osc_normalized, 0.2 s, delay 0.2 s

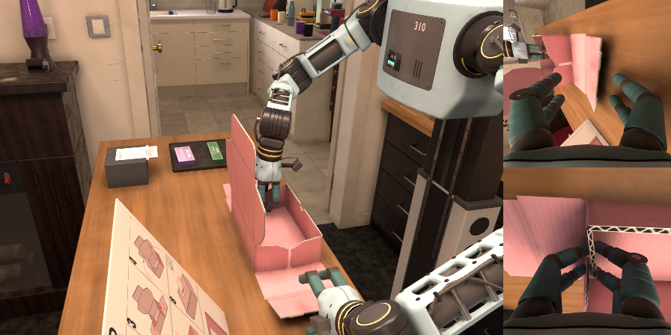R 430 -43 19, 15 1 -99, -7 100 0, 0, tips 17 2 127, 19 15 129, -19 7 126, -19 -7 126. L 425 332 51, 1 -83 -56, -2 56 -83, 70, tips 18 43 131, 19 -43 131, -19 -43 131, -19 43 131. Base. Camera 660 804 570, -21 -87 -45, -97 23 1

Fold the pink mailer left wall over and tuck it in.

[0.000, 0.000, 0.000, 0.000, 0.000, 0.000, 1.00, 0.000, 0.000, 0.000, 0.000, 0.000, 0.000, 0.000, 0.000, 0.000, 0.000, 0.000, 0.000, -0.001, -0.085, 0.002, 0.000, 0.000, 0.000, -0.26, 0.000, 0.000, 0.000, 0.000, 0.000, 0.000, 0.000, 0.000, 0.000, 0.000, 0.000, 0.000, 0.000, 0.000, 0.000]
